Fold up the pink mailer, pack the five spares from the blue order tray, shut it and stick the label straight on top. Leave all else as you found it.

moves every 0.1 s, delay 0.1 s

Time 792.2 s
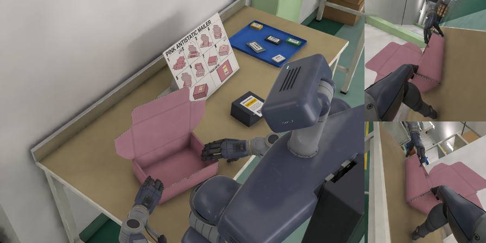C544 R532803511450580534413457474096t515486622i521609623m504606625r487604623l472604602e652752483 L470803465482577561446544429096t511516621i520391622m504394626r485398624l472397603e487764345

R509504509501502499500t500501500i500496502r497489502e503501493 L486506492500497500500t510505498i501510503r497510501
R510504510500501499500i500494503r497489502e503503491 L486506492500499500500t510502499i501510503r497510501
R511505511500500499500i500492503r497489502e503504490 L485507492500500500500t510502499i502510503
R512506512501500498500i499489504r497489502e502505489 L484507492500500500500t508501500i502511504r496511502
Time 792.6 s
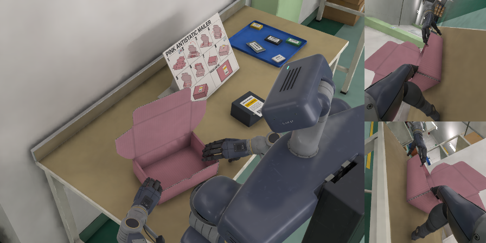C544 R533803511451580534413459471096t515487623i522614621m504606625r486605622l472605602e652750485 L469803464482577561442542430096t517517621i520395624m504394626r486395622l472396602e485763345

R513507514501499498500i498486505r498490502e502505489 L484508492500500500500t506500501i501513504r497511502
R513507515500499498500i498484506e502507488 L483508492500500500500t503499501i501516504r497510502
R514508516500499499500i498482507e502511483 L481509492500500500500t500498501
R515510517500499500500i498481507r499491502 L481509493501501500500t499497501i500515504r497509502
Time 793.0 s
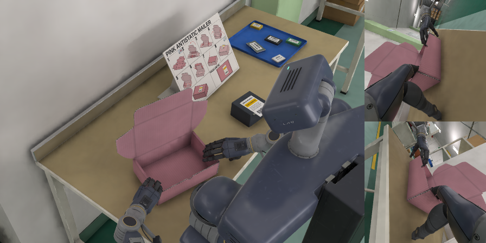C544 R534802511451581533414461466096t515487623i522614621m504606625r486606622l472605602e652749486 L468803464483578560439539431096t520516622i522395624m504394626r486395622l472396602e482762345

R514510517500499500500i498479507 L481509493502502499500t497497501i500514504r498509502
R513510517500499500500i499476508r499489503 L481509494502502499500t497497501
R511510516i499473509 L484508496501500499500t496498501i499516505
R507509513501501500500i499471509r500489503 L487506497r499508502
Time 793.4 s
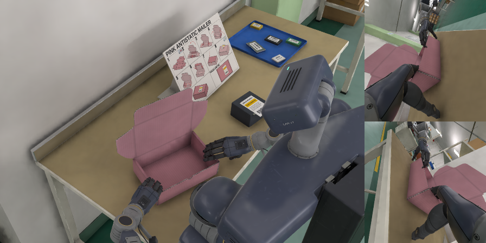C544 R534802511450581530415461463096t515487622i521615620m504606625r486606622l472605602e652750486 L468803464486578561436540434096t517513623i522391623m504394626r486396622l472396602e482763347

R505507511i499470509r500490502 L491505499r499506502
R503506509i500471508 L493504500i499518505r499504501
R504507508r500494501 L493504499r499502500
Rr500497500 Lr499500500
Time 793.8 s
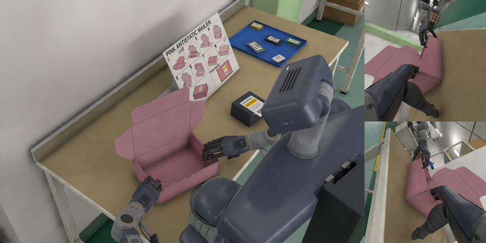C544 R532801512450581531415461464096t515487623i520604625m504606625r487599624l472605602e651749488 L468803466486578561437540434096t515512623i521398625m504394626r486399623l472396602e481763347

R508508508i501480504r500500499 Lr499499500
Ri501481504r500502499 Lr499498500
Ri501482504r500503499 Lr500498499
Rr501504499 Lr500498499
Ri500483504r501505499 Lr501497499
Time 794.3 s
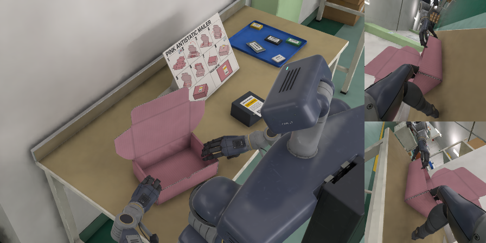C544 R532801512450581531415461464096t515487623i521603625m504606625r487602622l472605602e651750487 L468803466486578561437541434096t515512623i521398625m504394626r486397623l472396602e482763347

Ri500484504r501504499 Lr501497499
Ri500485504r500503500
hold
Ri499485504 Li499511502
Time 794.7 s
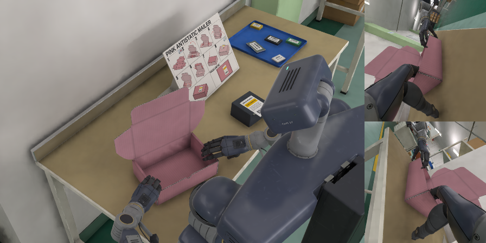C544 R533801512450581531415461464096t515487623i522603625m504606625r488607622l472605602e651750487 L468803466486578561437541434096t515512623i521398625m504394626r487393621l472396602e482763347

Ri499486504
hold
Li499510503
Li499511503
Li499510503
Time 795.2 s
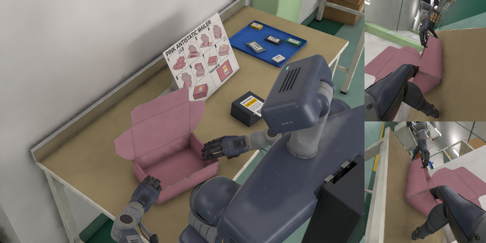C544 R533802512450581531415461464096t515487622i521605624m504606625r488607622l472605602e651750486 L468802466486577562437541434096t515512623i521398625m504394626r487393621l472396602e482763347

Ri500485504 Li499510502
Ri500485504
Ri500485504 Li500511502
hold
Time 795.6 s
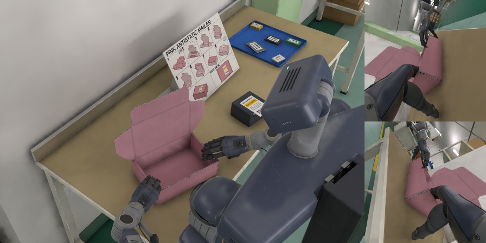C544 R533801512450581531415461464096t515487622i521607624m504606625r488607622l472605602e651750486 L468803466486577562437541434096t515512623i521400625m504394626r487393621l472396602e482763347

Ri499483505
Li500510503
hold
Ri500484504 Li500510502
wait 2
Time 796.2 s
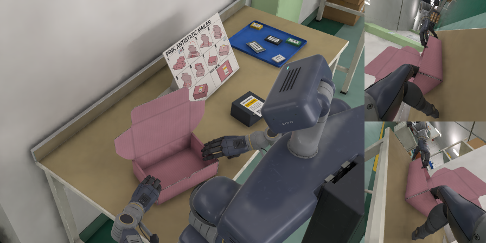C544 R533801512450581531415461464096t515487622i521605624m504606625r488607622l472605602e651750486 L468802466486577562437541434096t515512623i521400625m504394626r487393621l472396602e482763347

hold
hold
Ri500486503
hold
Ri500487503 Li499508502
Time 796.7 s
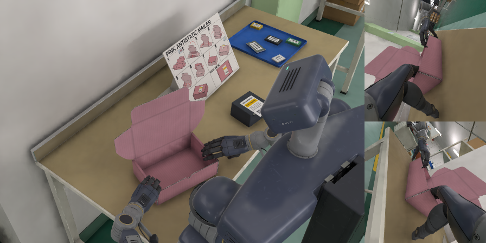C544 R533802512450581531415461464096t515487622i521603625m504606625r488607622l472605602e651750486 L468803466486577562437541434096t515512623i521400625m504394626r487393621l472396602e482763347

Ri499488503
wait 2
R501503505 L498501500
R496500504 L501498504e495497502
R493498502 L503496507
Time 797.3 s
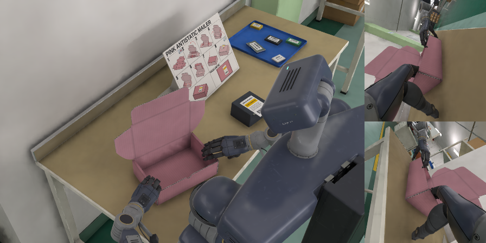C544 R532801512450581531415462464096t515487622i521601625m504606625r488607622l472605602e651749488 L468802466485578561437541433096t515512623i521403626m504394626r487393621l472396602e481763347

R492495500 L505493507
R493487498 L506487506
R495479497i500507499e498473526 L505480504i501491499
R496475497500500500500i501512497e498466528 L504475502i501487498
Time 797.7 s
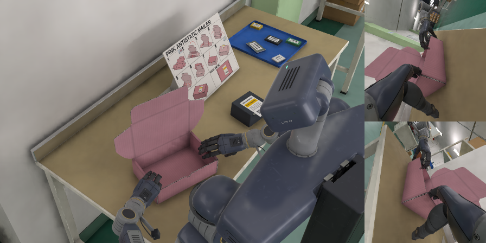C544 R529796513450581531415462464096t515487623i520594627m504606625r488607622l472605602e649742497 L470796470485578561437541434096t515512623i520405627m504394626r487393621l472396602e477760348

R497476498i501511497e496469523 L503476502i501489497
R498485499i500506498e498482512 L502485501
Re499496503
hold
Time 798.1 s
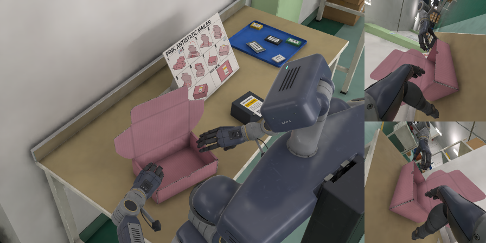C544 R528789512451581531415462464096t515487623i521602625m504606625r488607622l472605602e648733503 L470790470486578561437541434096t515512623i521395624m504394626r487393621l472396602e474757348

hold
hold
hold
L500500499
R501499499 L500500498
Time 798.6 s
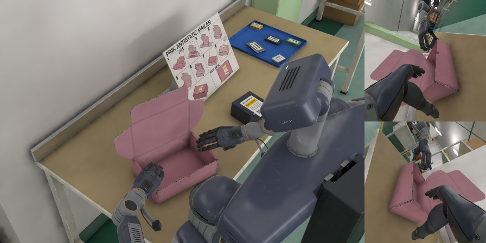C544 R528790512450581531415462464096t515487623i521604625m504606625r488607622l472605602e648733503 L470790470486578562437541434096t515512623i521394624m504394626r487393621l472396602e474757348

hold
hold
R501500499
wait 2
L500500499
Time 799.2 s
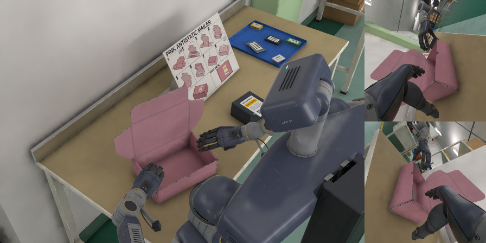C544 R528790512450581531415462464096t515487623i521604625m504606625r488607622l472605602e649733503 L470790470486578562437541434096t515512623i521394624m504394626r487393621l472396602e474757347

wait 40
Re502512492
Re503522484
Re503527479
Re501530476
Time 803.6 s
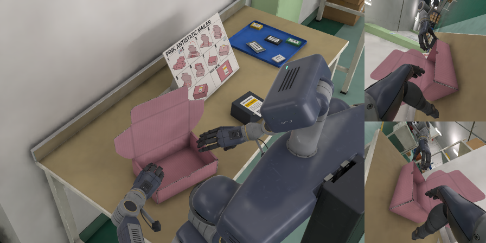C544 R528789512450581531415462464096t515487623i521604625m504606625r488607622l472605602e650741497 L470790470486578562437541434096t515512623i521394624m504394626r487393621l472396602e474757347

Re498533473
Re494534471
Re491534469
Re489529472
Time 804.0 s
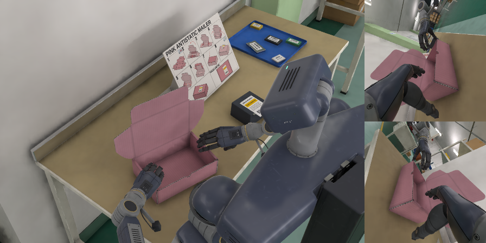C544 R528790512450581531415462464096t515487623i521604625m504606625r488607622l472605602e648756484 L470790470486578562437541434096t515512623i521394624m504394626r487393621l472396602e474757347

hold
hold
hold
hold
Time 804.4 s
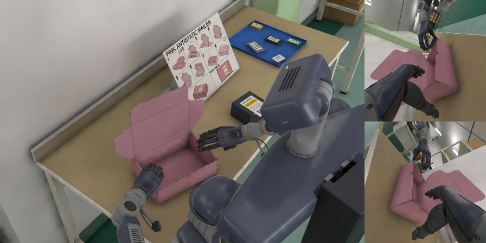C544 R528790512451581531415462464096t515487623i521604625m504606625r488607622l472605602e647759480 L470790470486577562437541434096t515512623i521394624m504394626r487393621l472396602e474757347

hold
Le508509503
Le518519505
Le523523508
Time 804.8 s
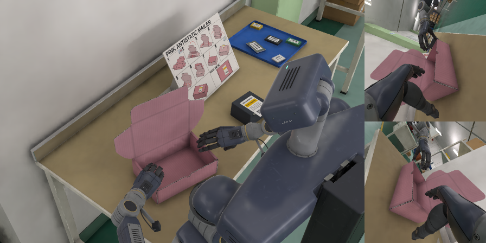C544 R528790512451581531415462464096t515487623i521604625m504606625r488607622l472605602e647759480 L470790470486577562437541434096t515512623i521394624m504394626r487393621l472396602e478761348

Le524522510
Le523520511
Le515513508
hold
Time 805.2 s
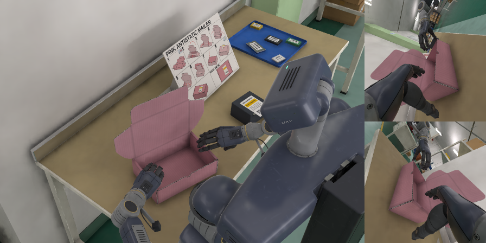C544 R528790512451581531415462464096t515487623i521604625m504606625r488607622l472605602e647759480 L470790470486577562437541434096t515512623i521394624m504394626r487393621l472396602e487769352

hold
hold
R502484501496504499500t500505502i500499501m500498500r500498500l500499501e500498504 L498483496496494496500t500498501i500503501m500501500r500502500l500501501
R503470504491509497500t500512502i500490501m500490500r500490500l500493504e499495510 L495468493492487492500t500490502i500510502m500510500r500511500l500507504
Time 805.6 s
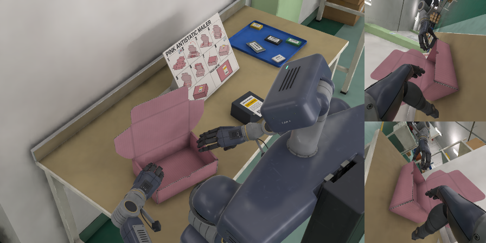C544 R528789512451581531414462465096t515487623i521604625m504606625r488607622l472605602e647759481 L470790470486578561438541433096t515512623i521394624m504394626r487393621l472396602e486768352

R505470506487513494500t500510502i500488501m500488500r500488500l500491504e496495514 L492468489489482488500t500488501i500509501m500512500r500512500l500508504
R507477508484516493500i500496500m500489500r500489500l501492504 L490476487488478485500t500489501i500506500m500511500r500510500l500508504e487489496
R507480510482518493500t500503500i500498500m500495500r500496500l500499501 L489479487487476484500t500493500i500504500m500505500l500503501e488493501
R507480510482519492500r500498500l500498501 L489479488486476484500t500502500i500501500m500499500l500502501e484491505
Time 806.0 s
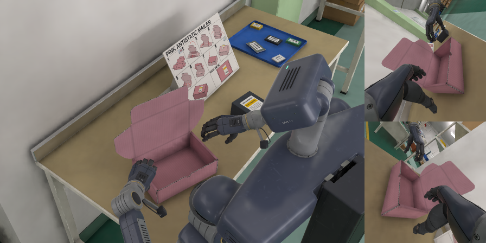C544 R531778515464591522407466491080t515498625i521594626m504593625r488594622l472596607e644758487 L466778464487589543468537413078t515499626i521405625m504407626r487406621l472404607e479763349

R507480510482519492500t500503500m500499500 L488479487486476484500t500498500i500506501m500502500
R507481509483518493500i500501500 L489481488487477486500t500500499i500502500m500501500
R505488505490511496500t500513501i500494501m500495500 L494488492492485491500t500502499
Rt500501500i500501500m500499500 Lt500502499
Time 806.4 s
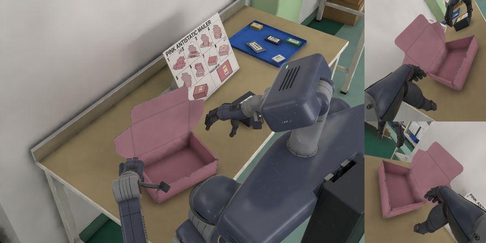C544 R534770520480598505405479525072t515504625i521592626m504591625r488593622l472592608e640754496 L461769458497598521508521403076t515499625i521408626m504408626r487407622l472406607e471758352

Rt500512500i500495500m500497500 Li500501500m500501500
R501500499500500500500t500494499i500502499m500502500 Lt500489501i500506501m500504500
Rt500502500i500501500m499500500 Lt500501500i500501500m500501500
Rt500492499i500502499m500503500 Lt500492500i500504500m500502500
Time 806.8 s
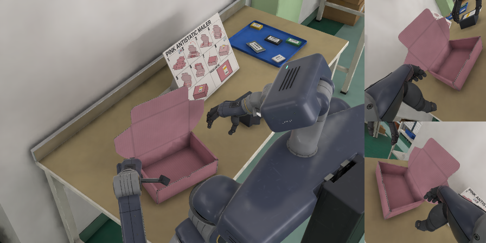C544 R534770519480598505406479525068t515507625i521590626m504590625r488593622l472592608e640754496 L462769458498598521509521403070t515495625i521411626m504410626r487407622l472406607e471758352

R500499499m500502500 Lt500503499i500498499m500499499 B500498500
Lt500494500i500503500m500501500 B500492499
Lt500504499i500496500m500498500 B499484499
B499475498
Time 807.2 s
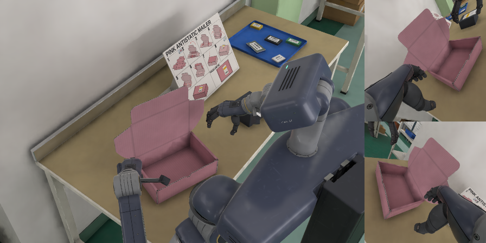C544 R535769520480598505405479525074t515502624i521591625m504592625r488593622l472592608e643754498 L463770459498598521509521403067t515494625i521412626m504410625r487407622l472406607e474758355

B499466497
Lt500502500 B499458497
L502499501 B498451497
B498446496
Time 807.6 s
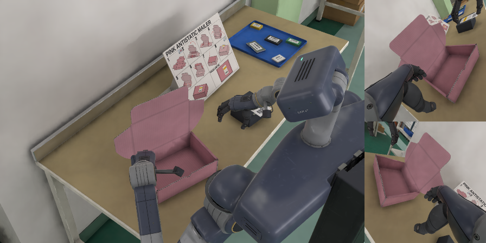C544 R549769531480598505406479526075t515502624i521591625m504592625r488593622l472592608e658754508 L476769470498598521508521403075t515498624i521408626m504409625r487407622l472406607e487758366

B497441495
B497437495
B497434495
B498432495
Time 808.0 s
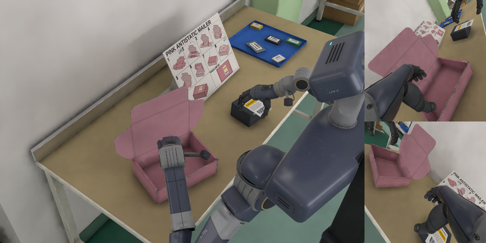C544 R572769547480598506406479527075t515502624i521591625m504592625r488593622l472592608e681754523 L498769487498598521506521402075t515498625i521408626m504409625r487407622l472406607e508758384

B498431495
B497431495
B497433495
B498436496
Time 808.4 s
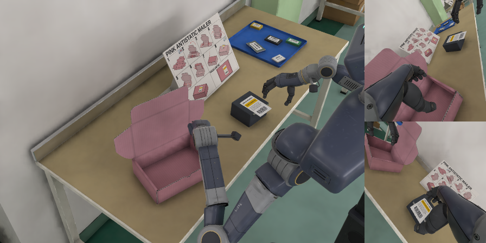C544 R598770566480598506407479529075t515502624i521591625m504592625r488593622l472592608e706754540 L523769508499598521505521402075t515498625i521408626m504409625r487407622l472406607e532758404

B498440496
B498444496
B498450496
B498457497
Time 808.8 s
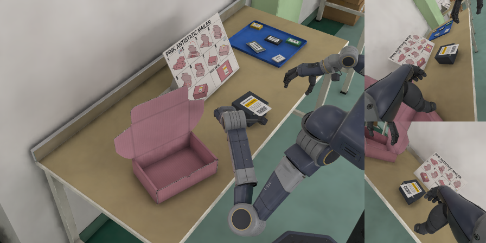C544 R623770583480598506407479530075t515502624i521591625m504592625r488593622l472592608e727754553 L548769526499598521503521402075t515498625i521408626m504409625r487407622l472406607e551758419

B498464497
B499472498
B500481498
B500490499
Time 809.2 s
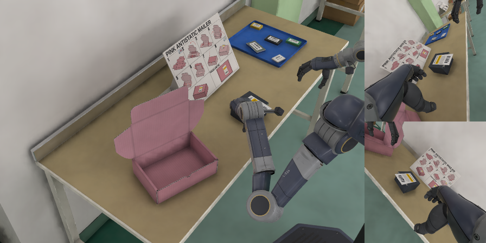C544 R634769590480598506407479531075t515502624i521591625m504592625r488593622l472592608e738754560 L558769533499598521503521402075t515498625i521408626m504409625r487407622l472406607e562758427

B501496500
B505496500
B511491499
B517485498
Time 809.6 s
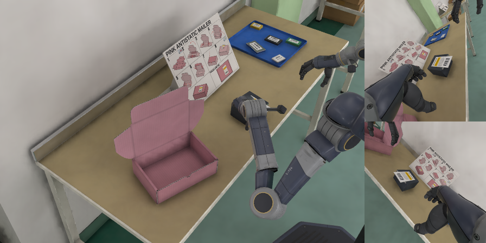C544 R635769592480598507407479531075t515502624i521591625m504592625r488593622l472592608e739754564 L559769535499598521503521402075t515498625i521408626m504409625r487407622l472406607e562758431

B524479498
B529474497
R501501502 B534470497
B539467496
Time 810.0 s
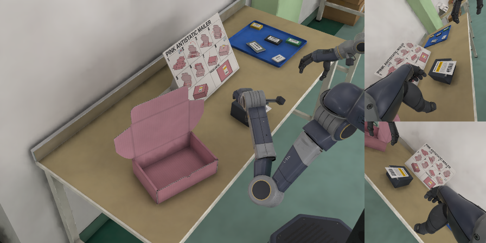C544 R637769607480598506407479532075t515502624i521591625m504592625r488593622l472592608e741754579 L561769551499598521502521402075t515498625i521408626m504409625r487407622l472406607e563758448

B543464496
B546461496
B549458496
B551455495
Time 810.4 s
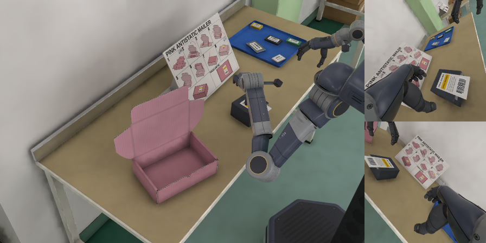C544 R641769636480598507408479533075t515502624i521591625m504592625r488593622l472592608e744754604 L563769581500598521501521402075t515498625i521408626m504409625r487407622l472406607e565758475

B553454495
B553454495
B553454495
B552455495
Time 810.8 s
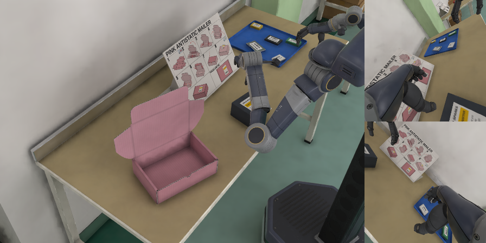C544 R645770664480598507408479534075t515502624i521591625m504592625r488593622l472592608e749754634 L567769610500598521499521402075t515498625i521408626m504409625r487407622l472406607e567758508

B551457495
B549458495
B546460496
B542464496
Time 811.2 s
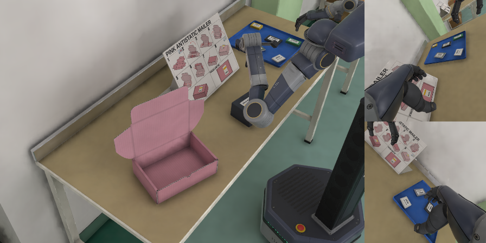C544 R651770696480598507409479535075t515502624i521591625m504592625r488593622l472592608e753754661 L572769644500598521498521402075t515498625i521408626m504409625r487407622l472406607e570758537

L501499498500500500500 B537468496
B533472497
B528476498
B522481498
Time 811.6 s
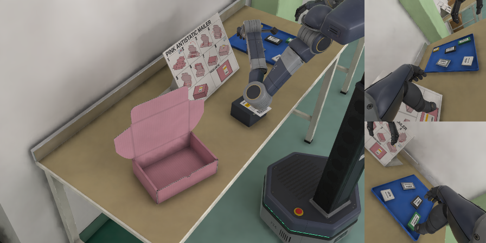C544 R654770714480598507409479536075t515502624i521591625m504592625r488593622l472592608e757754679 L575769662500598521497521402075t515498625i521408626m504409625r487407622l472406607e572758557

B516486498
B510492499
B504497500
hold
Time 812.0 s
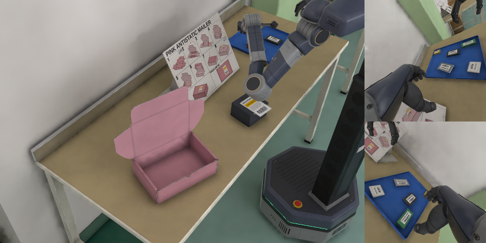C544 R656770723480598507409479537075t515502624i521591625m504592625r488593622l472592608e758754685 L576769671500598521496521402075t515498625i521408626m504409625r487407622l472406607e572758564

hold
hold
L500500501
hold
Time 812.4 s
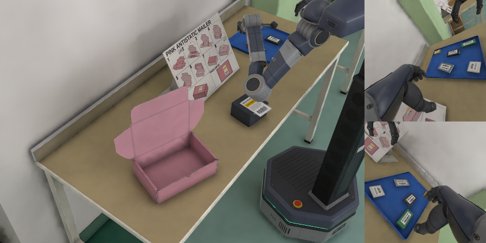C544 R655769722480598507409479537075t515502624i521591625m504592625r488593622l472592608e757754685 L576769670500598521496521402075t515498625i521408626m504409625r487407622l472406607e572758564

hold
hold
L520505522498507501500
L539510546496514501500
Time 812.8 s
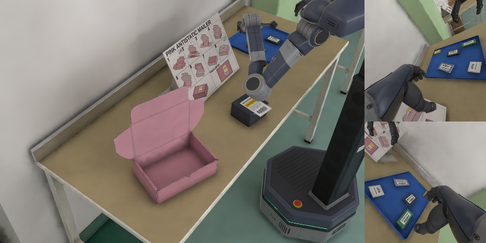C544 R656769722480598508409479537075t515502624i521591625m504592625r488593622l472592608e757754685 L579770674501598520492520402075t515498625i521408626m504409625r487407622l472406607e570757568

L547513557495517502500e474487569
L547512557496517502500e482484571
L548511555496517502500e492484573
L548511554496517502500e502484573
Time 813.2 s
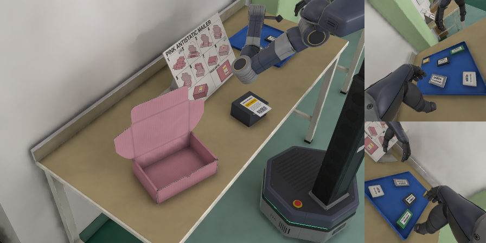C544 R655770722481598507409479537075t515502624i521591625m504592625r488593622l472592608e757754685 L596775695502599512470512405075t515498625i521408626m504409625r487407622l472406607e561751599

L548511554497517502500e512483573
L547513554497516501500e521483570
L544519552497515501500e530486563
L539527545497514501500e536492553
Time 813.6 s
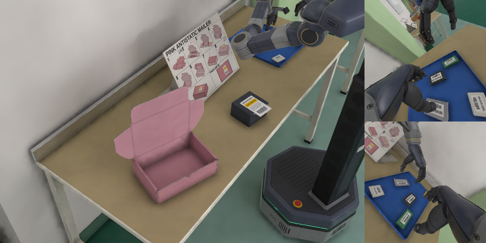C544 R656770722480598507409479537075t515502624i521591625m504592625r488593622l472592608e758754685 L615781719502600504448505415075t515498625i521408626m504408625r487407622l472406607e569743630

L525537528499509501500e531504531
L511542512e520514510
L502528502
L499510498501500500500
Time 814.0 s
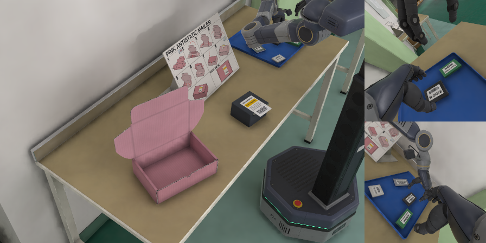C544 R656770722480598507409479537075t515502624i521591625m504592625r488593622l472592608e758754685 L624798730501600501438502421075t515498625i521408626m504408625r487407622l472406607e578746638

hold
hold
L500509499
L498517498
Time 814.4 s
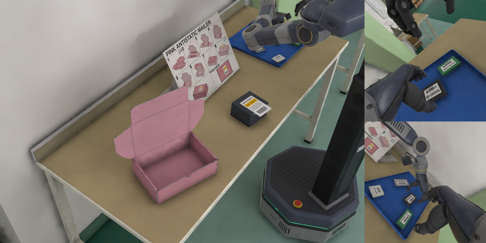C544 R656770722480598507409479537075t515502624i521591625m504592625r488593622l472592608e758754685 L624798730501600502438502421075t515498625i521408626m504408625r487407622l472406607e578747637

L498518498500501500500
L499515498
L500513498
L500510498
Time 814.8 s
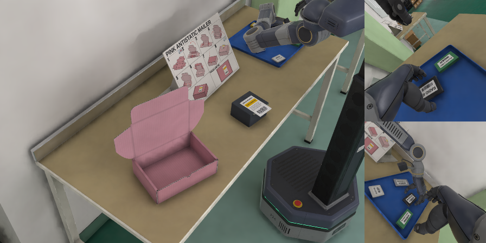C544 R656770722480598507409479537075t515502624i521591625m504592625r488593622l472592608e758754685 L624806730501600501438502422075t515498625i521408626m504408625r487407622l472406607e580750637

L499506499
hold
hold
hold
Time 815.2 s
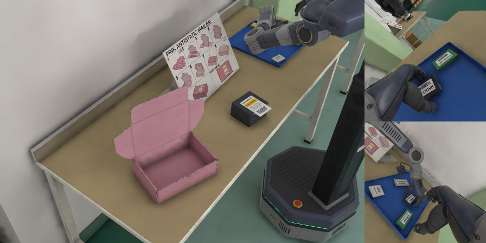C544 R656770722480598507409479537075t515502624i521591625m504592625r488593622l472592608e758754685 L624808730501600501438502422075t516499624i521408626m504408625r487407622l472406607e581751637

L500501498t500495500i500504500m500505500r500505500l500504502
hold
Lm500505500r500505500l500504501
Lt500494500i500504500m500505500r500505500l500506501
L500501499501500499500m500505500r500505500l500506500
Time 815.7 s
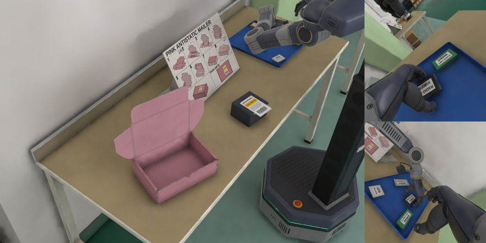C544 R656770722480598507409479537075t515502624i521591625m504592625r488593622l472592608e758754685 L624808730501600501438501422068t515497624i521413626m504415625r487414622l472412609e581751637

Lt500494500i500504500m500505500r500505500l500505500
Lt500494500i500504500m500505500r500505500l500504500
Lt500494500i500504500m500505500r500505500l500505500
Lt500493500i500505500m500505500r500505500l500505500
